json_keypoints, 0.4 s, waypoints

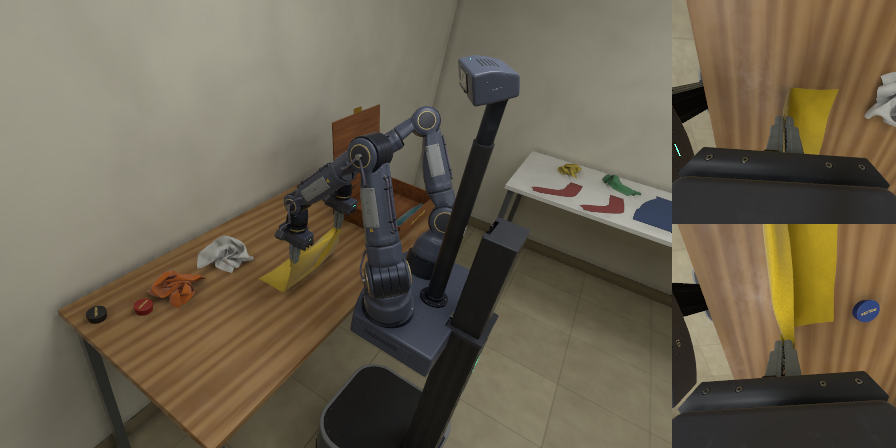R 407 -65 172, 0 0 -100, 100 1 0, 2. L 406 182 152, 0 0 -100, 100 1 0, 3. Base. Camera -261 1013 1006, 44 -71 -55, -80 -59 11
{"right": {"points": [407.0, -64.7, 292.2, 396.4, -64.9, 172.2, 418.1, -64.7, 172.2]}, "left": {"points": [406.3, 181.4, 271.9, 417.5, 181.7, 151.9, 395.0, 181.6, 152.0]}, "base": [0.0, 0.0, 0.000]}

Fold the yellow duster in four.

{"right": {"points": [383.9, -64.9, 270.3, 372.8, -65.0, 150.3, 395.6, -64.8, 150.3]}, "left": {"points": [382.9, 181.3, 250.6, 394.0, 181.7, 130.6, 371.3, 181.5, 130.6]}, "base": [0.0, -0.2, 0.000]}
